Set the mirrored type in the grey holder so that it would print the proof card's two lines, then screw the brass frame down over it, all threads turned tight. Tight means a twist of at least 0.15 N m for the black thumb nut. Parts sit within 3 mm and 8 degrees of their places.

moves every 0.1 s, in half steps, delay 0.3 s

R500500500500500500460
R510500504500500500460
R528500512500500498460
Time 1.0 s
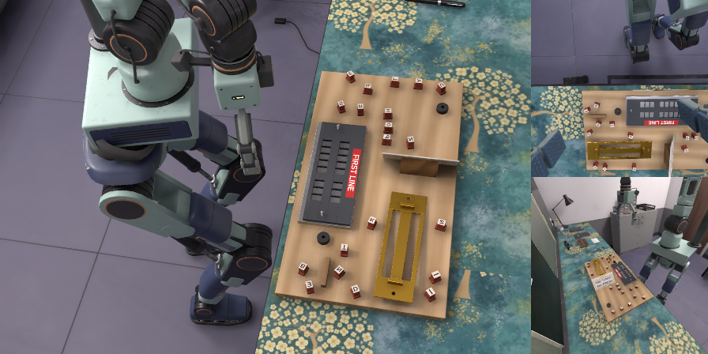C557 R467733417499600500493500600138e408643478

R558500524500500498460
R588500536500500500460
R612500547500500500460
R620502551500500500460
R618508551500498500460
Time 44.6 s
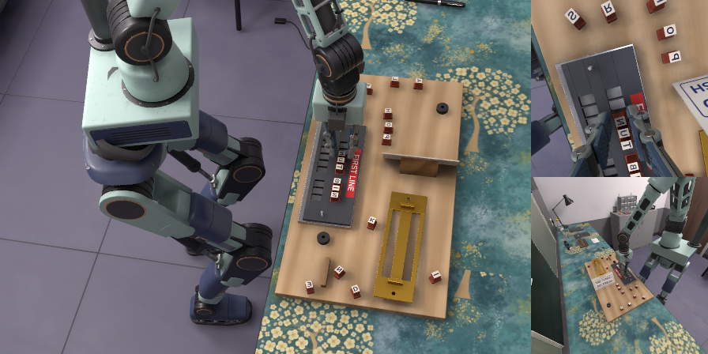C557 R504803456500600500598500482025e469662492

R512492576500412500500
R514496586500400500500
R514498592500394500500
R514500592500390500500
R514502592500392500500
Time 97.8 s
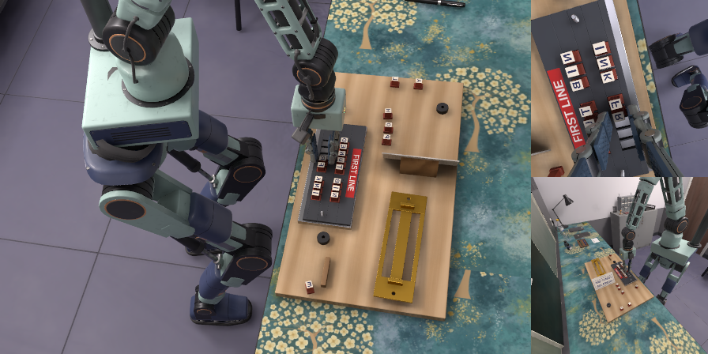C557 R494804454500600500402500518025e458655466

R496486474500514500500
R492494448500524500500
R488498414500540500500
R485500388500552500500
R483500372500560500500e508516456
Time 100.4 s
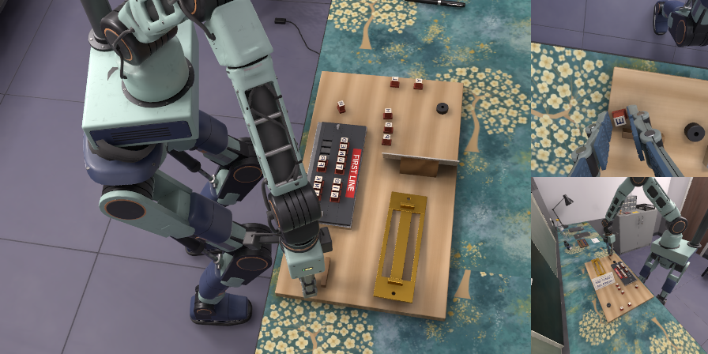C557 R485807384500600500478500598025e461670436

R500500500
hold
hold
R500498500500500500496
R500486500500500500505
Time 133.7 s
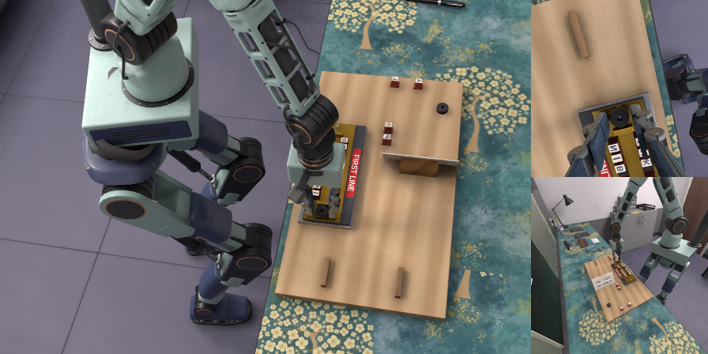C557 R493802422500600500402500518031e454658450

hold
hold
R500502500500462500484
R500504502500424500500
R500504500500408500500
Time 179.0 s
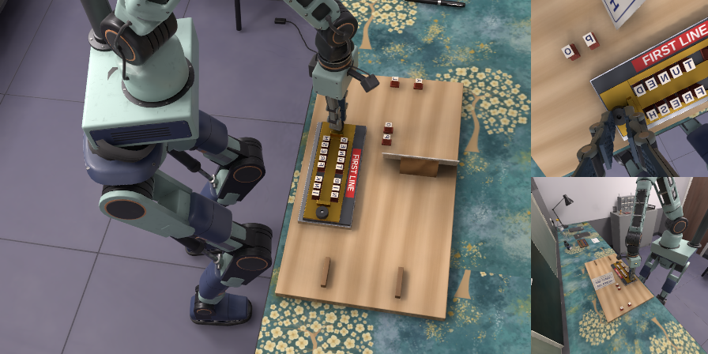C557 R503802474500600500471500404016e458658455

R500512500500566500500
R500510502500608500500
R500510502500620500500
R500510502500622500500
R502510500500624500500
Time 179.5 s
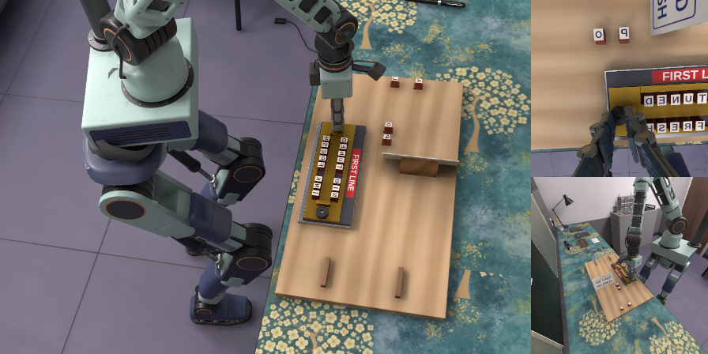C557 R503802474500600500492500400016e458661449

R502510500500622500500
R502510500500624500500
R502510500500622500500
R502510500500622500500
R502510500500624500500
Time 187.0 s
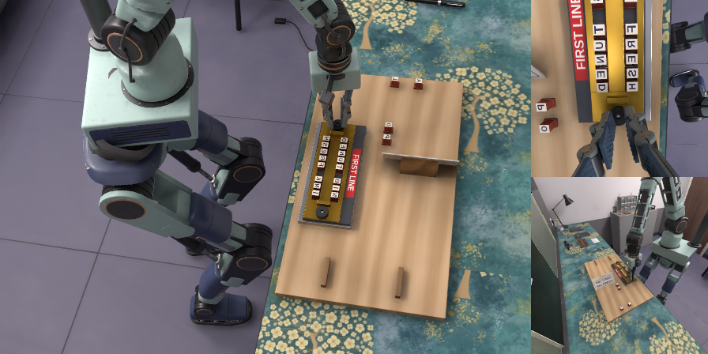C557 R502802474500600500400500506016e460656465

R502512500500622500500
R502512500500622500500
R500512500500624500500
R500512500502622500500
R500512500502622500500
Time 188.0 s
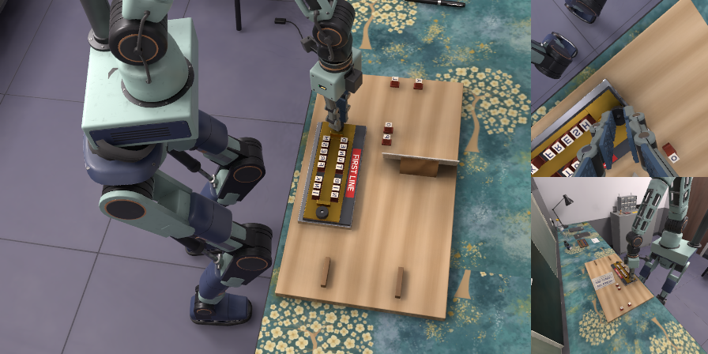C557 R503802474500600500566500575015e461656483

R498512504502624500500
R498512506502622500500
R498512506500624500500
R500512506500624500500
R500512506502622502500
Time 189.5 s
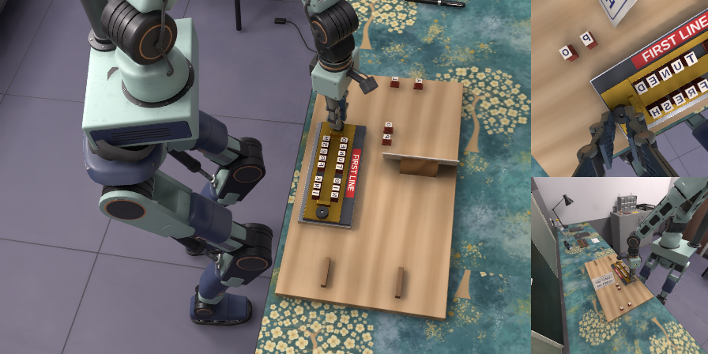C557 R503802474499600500454500411015e464666516

R502500500498450500500
R502500500498402500500
R502500498500382500500
R500500498500382500500
R500500500500382498500
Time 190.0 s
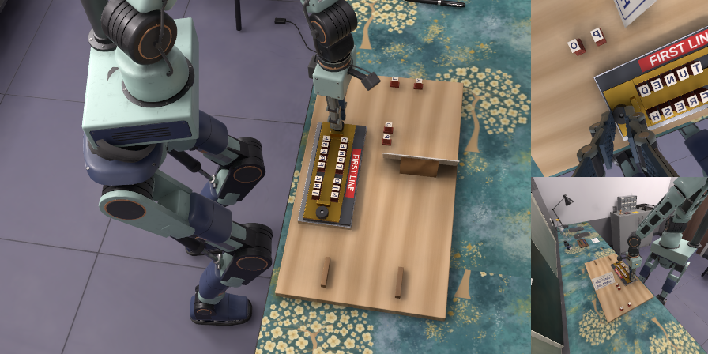C557 R503802474500600500477500403016e463665514

R500498500500380498500
R500498500500382500500
R500500500498382500500
R500500500498384498500
R498500500500384500500
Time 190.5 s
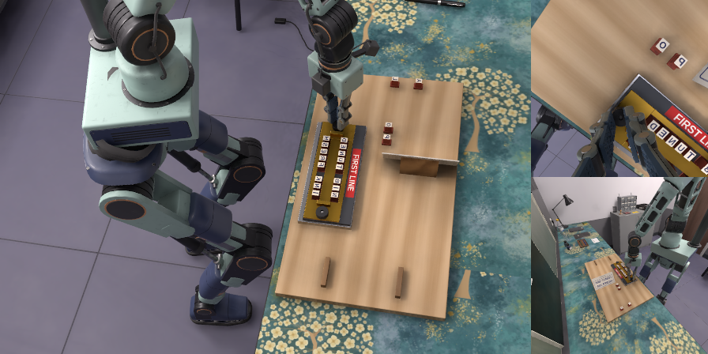C557 R503802474500600500577500436016e462659502

R500500498500382500500
R500500498500382500500
R500500500500380500500
R500500500500382500500
R500500500500380500500
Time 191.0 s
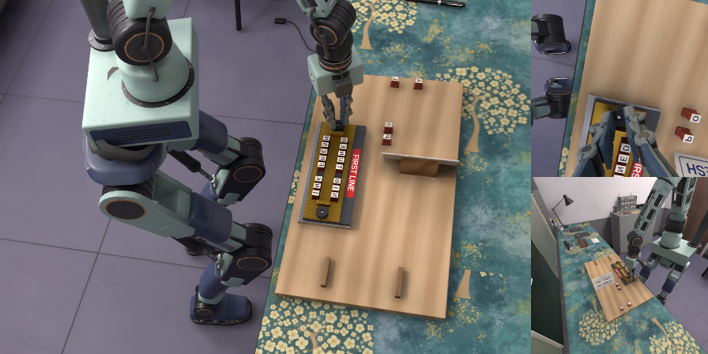C557 R503802474500600500592500540016e461657491

R500500500500380500500
R500500498498380500500
R500500498498380498500
R500500500500380500500
R500500500500384500500
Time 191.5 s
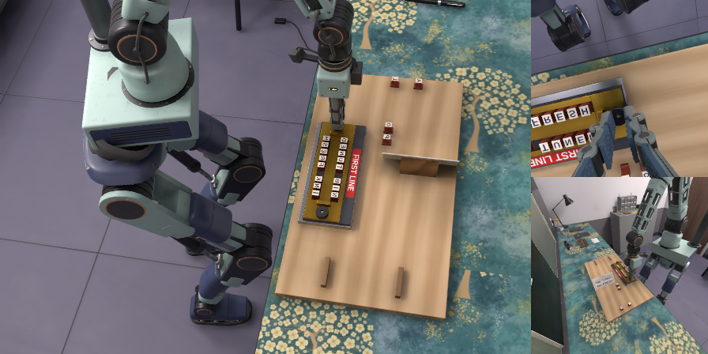C557 R503802474500600500505500600016e461655481

R500500500500382500500
R498500500500382500500
R500500498500380500500
R500502498498382500500
R500502500498380500500
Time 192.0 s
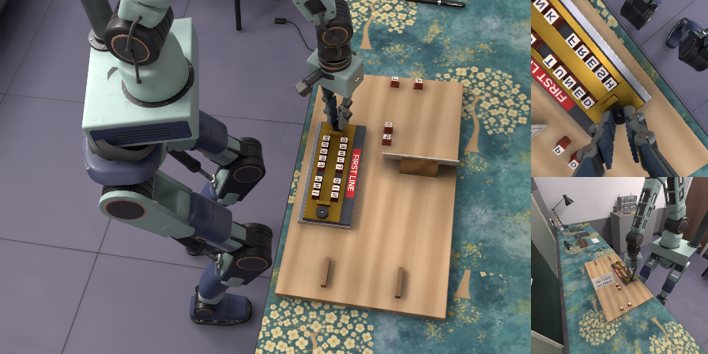C557 R503802474500600500412500548016e460655472

R498500500500382500500
R500500498500382500500
R500500500500384500500
R500500500500382500500
R500500500500380500500
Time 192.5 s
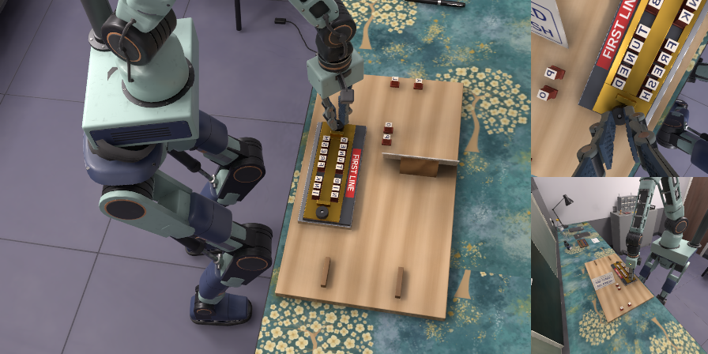C557 R503802474500600500418500442016e459657462

R500500500500380500500
R500502500500396500500
R500508498500478500500e504512476
R500512500500566500500e510502510
R500510500500610500500
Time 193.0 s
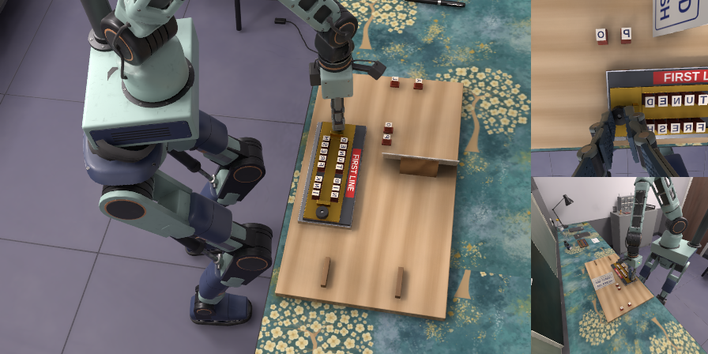C557 R503802475500600500514500401016e458660451

R500510500500618500500
R500510500500620500500
R502510500500622500500
R502510500500622500500
R502510500500622500500
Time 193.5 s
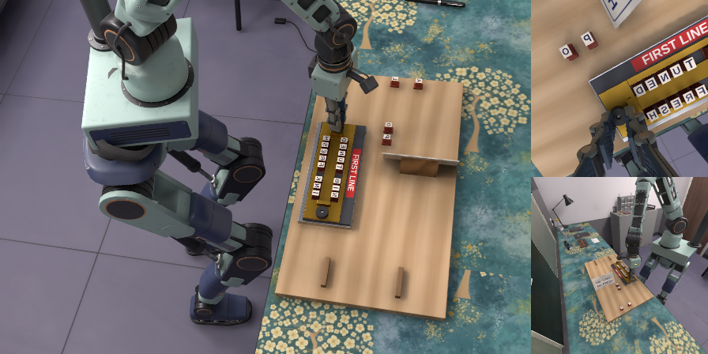C557 R502803474500600500450500413016e459659453

R502510500500622500500
R502510500500624500500
R502510500500624500500
R502510500500624500500
R502510500500624500500
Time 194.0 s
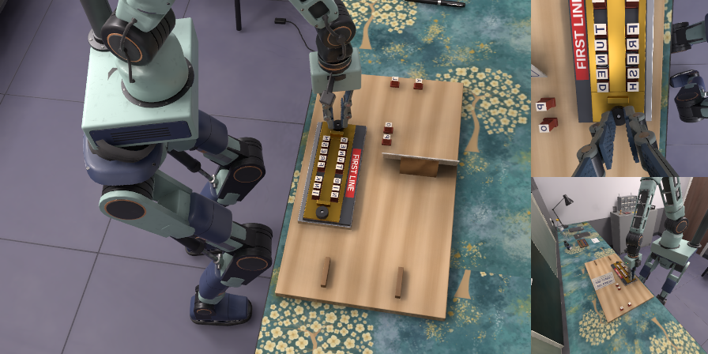C557 R502803474500600500400500506016e460657464

R502510500500622500500
R500510500500624500500
R500510500500620500500
R500512500500622500500
R500512500502622500500
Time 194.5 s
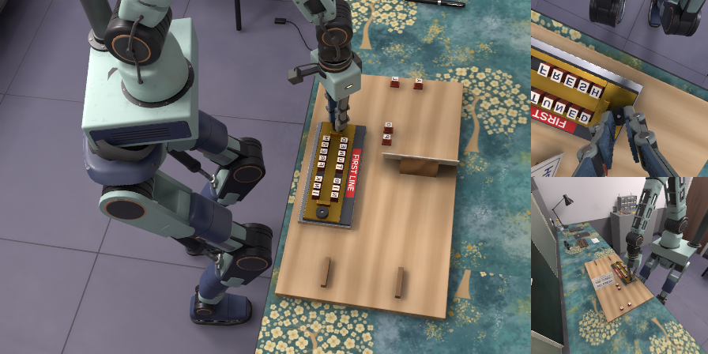C557 R503803474500600500462500592016e461656474

R500512502502624500500
R500512502500622500500
R500512504500622502500
R498512504502620500500
R498512504502622500500
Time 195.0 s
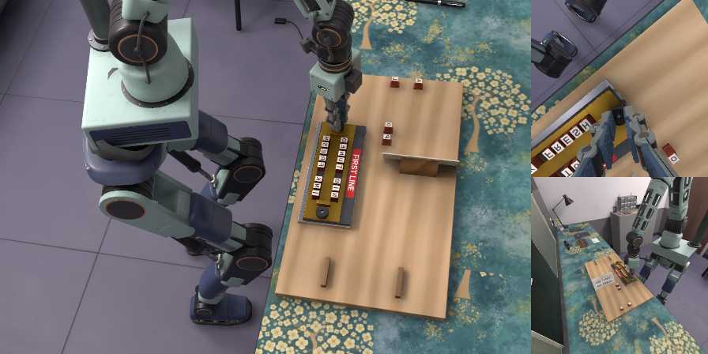C557 R503803474500600500566500575015e461656483

R498512504502624500500
R500512506502622500500
R500512506502624500500
R500512506502620500500
R500512506502622500500
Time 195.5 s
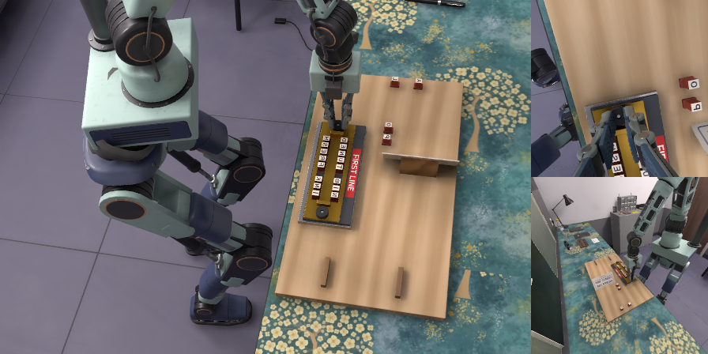C557 R503803474500600500596500474015e462658494

R498512504502624502500e512524554
R498512502502624502500e514528556
R496508502502624502500e510530562
R492502504502616502500e504528558
R494500506502576502500e502518536
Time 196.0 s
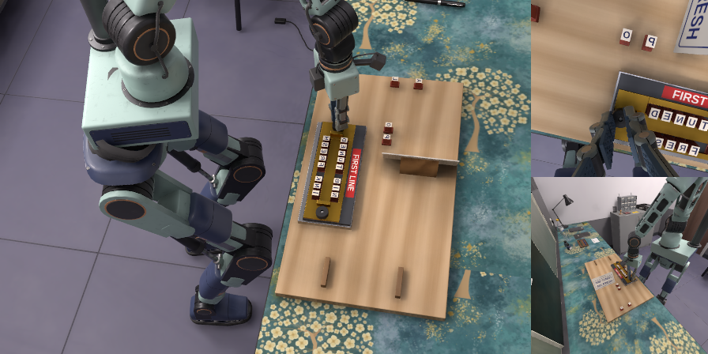C557 R504803474501600500520499402016e463661506

R498500504502532500500
R502500500502508500500
hold
hold
hold
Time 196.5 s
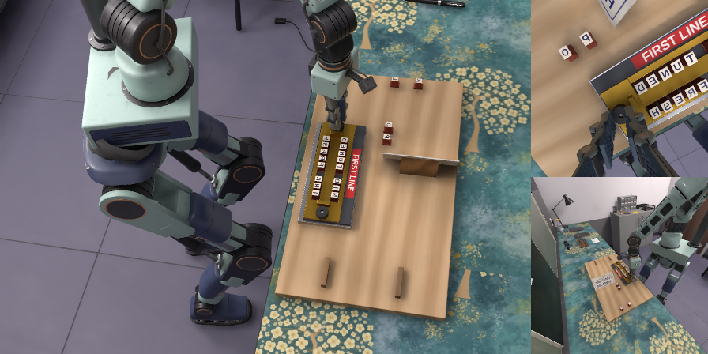C557 R502803474500600500454500411016e464666516

hold
R502496500500458500517
R502494500498416498500
R502494500498400498500
R502498500500396500500
R502500502500400500500
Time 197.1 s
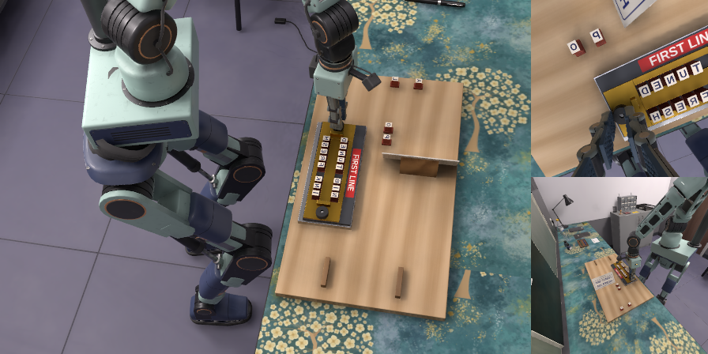C557 R503802474500600500473500404019e464665515

R500500502500398500500
R500498502500398498500
R500500502500398500500
R498500504498396500500
R498500504498398498500
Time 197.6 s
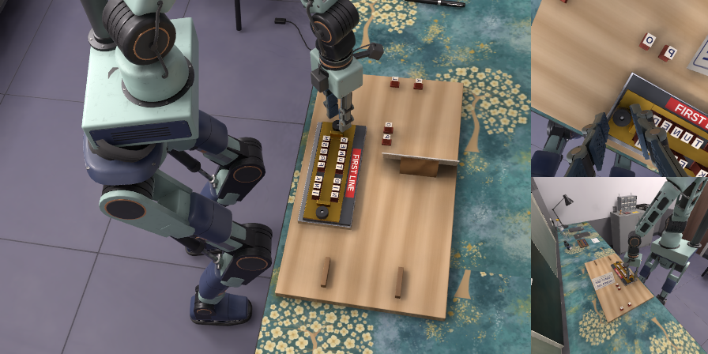C557 R503802475500600500563500422033e462660505

R496500502500400500500
R496500500500406500500
R498500502500440500500
hold
hold
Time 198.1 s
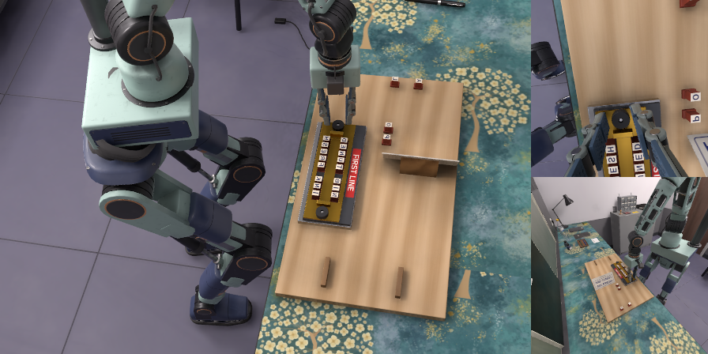C557 R503802476500600500600500506033e461657495

hold
R500506498
R500510496
R500514496
R500512498
R500508500
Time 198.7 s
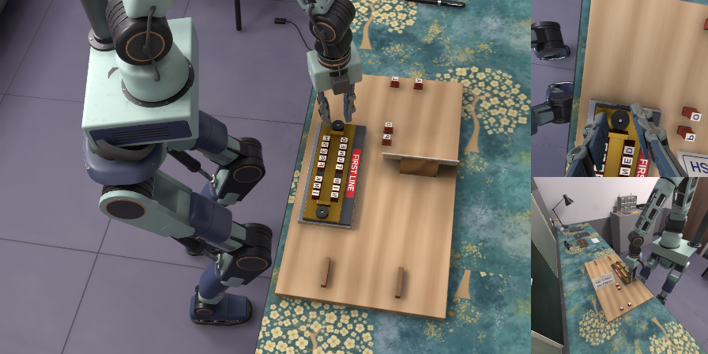C557 R502802476500600500597500523033e461656493

R500504500500500500482
hold
hold
hold
hold
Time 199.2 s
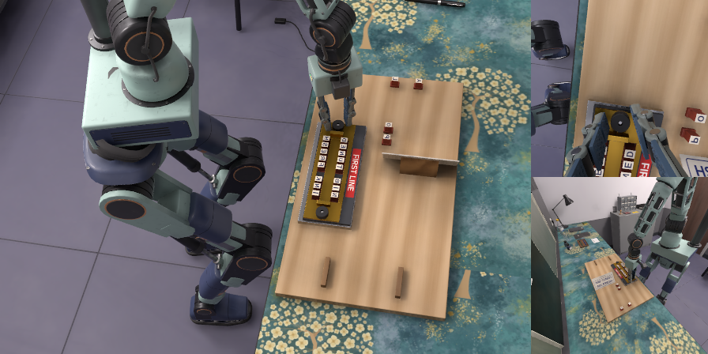C557 R502804475500600500597500523032e463658492

hold
R500500500500504500500
R502500500500516500500
R502500500500534500500
R504500500500556500500
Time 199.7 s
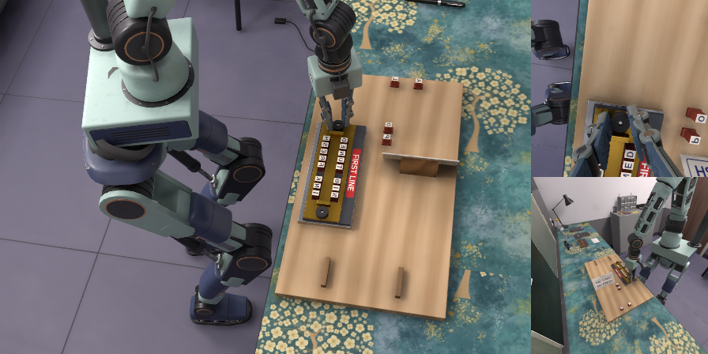C557 R502805475500600500597500523023e463658492

R504500502502572500500
R504500502502574500500
R504500500500566500500
R502500498500544500500
R500500498500524498510
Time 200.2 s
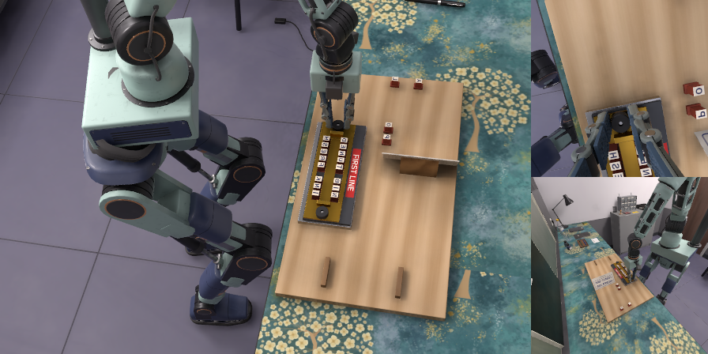C557 R503805475499600500598501480024e464659496

R500500498500512498508
R500500500
hold
hold
R500494500
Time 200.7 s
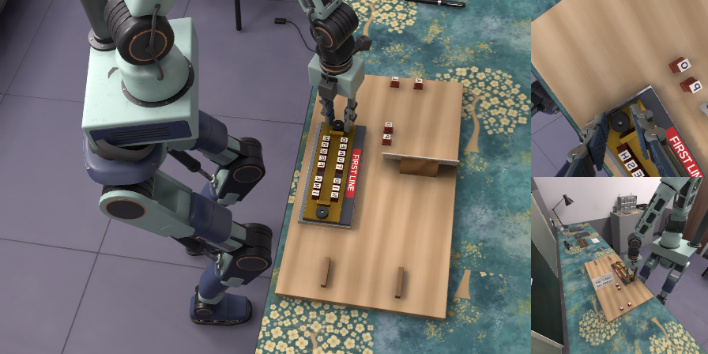C557 R503804475500600500588500453032e464660499

R500488500
R500484500
R498486500
R498490500
R500496500
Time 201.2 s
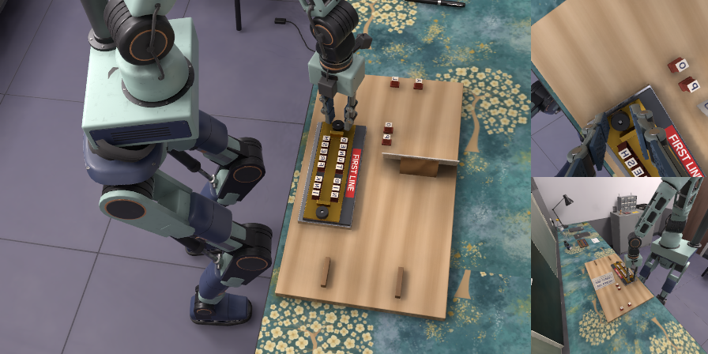C557 R503803475500600500588500452032e463659499

hold
hold
R500484492498486500538
R502464482498470500500
R504442468500448500500
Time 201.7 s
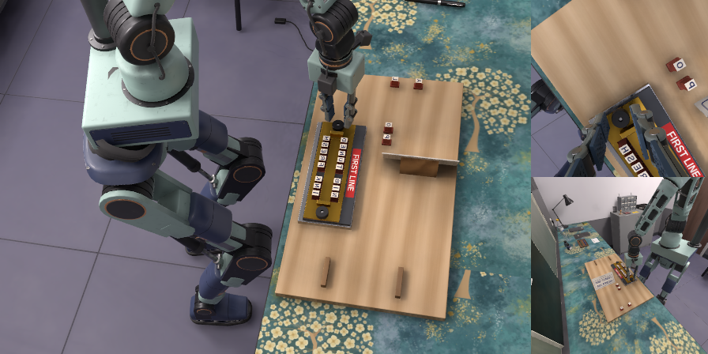C557 R503801475500600500588500452032e461658499

R504430454500428502500
R504420446500412500500
R504420444498408500500
R504426442498406500500
R504436444498408500500
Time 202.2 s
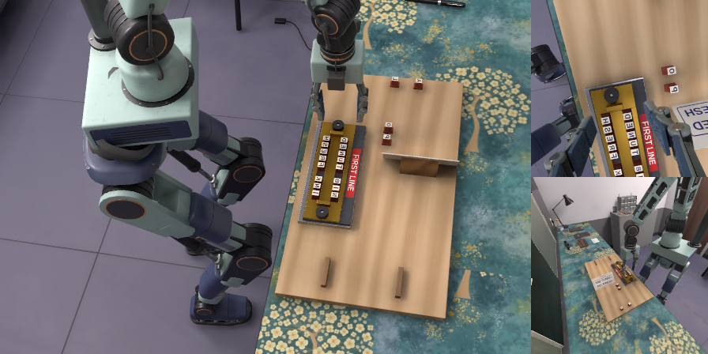C557 R504788467500600500600500495070e454652493

R506458444498406500500
R504482448498412502500
R506496454500422502500
R504500466500438500500
R502500480500464500500
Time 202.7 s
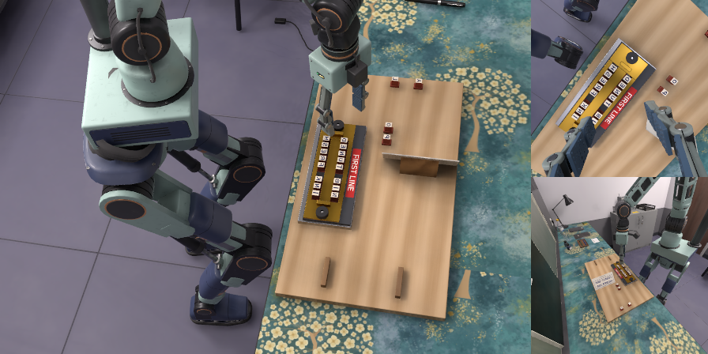C557 R505772452501600500568500573070e443647482

R502500492498486500500
hold
hold
R498500500500500500500
hold
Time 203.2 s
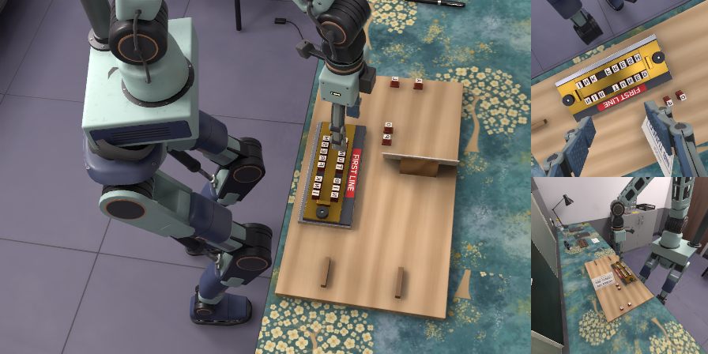C557 R506772446500600500536500593070e445648479

R500500500
hold
hold
hold
hold
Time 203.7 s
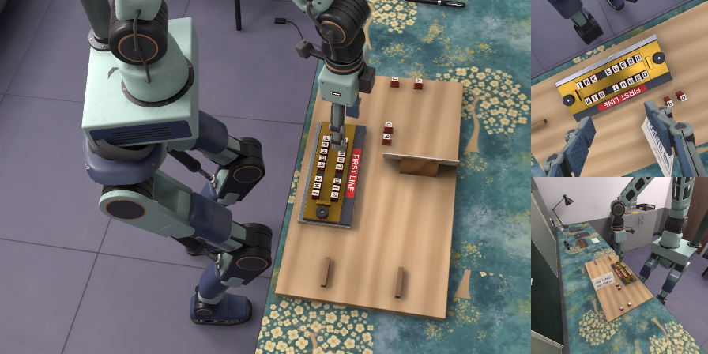C557 R506772446500600500535500593070e445648479

hold
hold
hold
hold
hold
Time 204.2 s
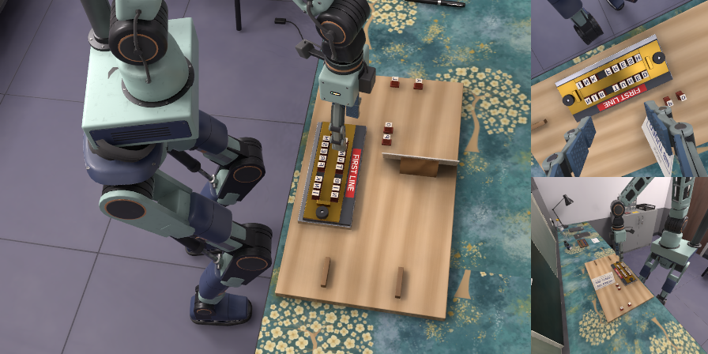C557 R506772446500600500536500593070e445648479

done
